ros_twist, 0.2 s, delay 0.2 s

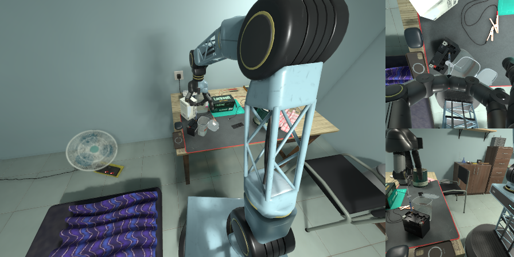R 683 201 981, -1 1 -100, 9 -100 -1, 0, tips 0 -12 158, 30 95 176, 0 6 160, -30 94 176. Base. Head 2 48. Camera 19 206 1496, 67 2 -74, 3 -100 0

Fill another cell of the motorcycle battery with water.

twist: {linear: {x: 0.001, y: 0.000, z: -0.030}, angular: {x: 0.00, y: 0.00, z: 0.00}}
gripper: {position: 0.000}
thumb: {thumb_x: 0.000, thumb_y: 0.000, thumb_z: 0.000}
index: {index_x: 0.000, index_y: 0.000, index_z: 0.000}
middle: {middle_x: 0.000, middle_y: 0.000, middle_z: 0.000}
ring: {ring_x: 0.000, ring_y: 0.000, ring_z: 0.000}
cmd_vel: {linear: {x: 0.000, y: 0.000}, angular: {z: 0.00}}
head: {pan: 0.00, tilt: 0.00}
